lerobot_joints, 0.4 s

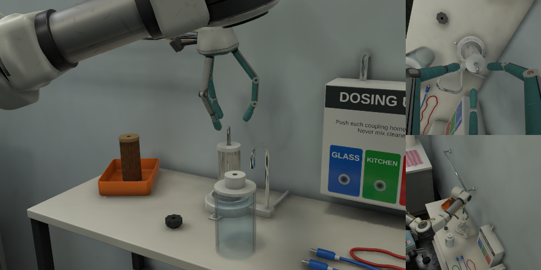R joints -32 112 44 97 -80 87 -146, 525 -412 214, 14 -7 -99, 97 -20 15, 61, tips 0 -37 200, 32 19 199, -32 19 199. Torso joints 281. Base. Camera -349 -748 456, 87 39 -28, 40 -91 -3
{"j1.pos": -31.6, "j2.pos": 111.6, "j3.pos": 44.4, "j4.pos": 97.3, "j5.pos": -79.5, "j6.pos": 86.9, "j7.pos": -146.1, "grip.pos": 35, "thumb_x.pos": 0.0, "thumb_y.pos": -36.8, "thumb_z.pos": 199.8, "index_x.pos": 32.2, "index_y.pos": 18.8, "index_z.pos": 199.4, "middle_x.pos": -32.2, "middle_y.pos": 18.7, "middle_z.pos": 199.5, "t1.pos": 280.8, "forward.pos": 0.0, "left.pos": 0.0, "turn_left.pos": 0.0}

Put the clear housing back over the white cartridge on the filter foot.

{"j1.pos": -20.4, "j2.pos": 94.9, "j3.pos": 42.0, "j4.pos": 105.6, "j5.pos": -84.0, "j6.pos": 102.1, "j7.pos": -143.6, "grip.pos": 36, "thumb_x.pos": 0.0, "thumb_y.pos": -37.8, "thumb_z.pos": 199.8, "index_x.pos": 31.8, "index_y.pos": 19.1, "index_z.pos": 199.3, "middle_x.pos": -31.6, "middle_y.pos": 18.9, "middle_z.pos": 199.3, "t1.pos": 280.7, "forward.pos": -0.1, "left.pos": 0.1, "turn_left.pos": 0.0}
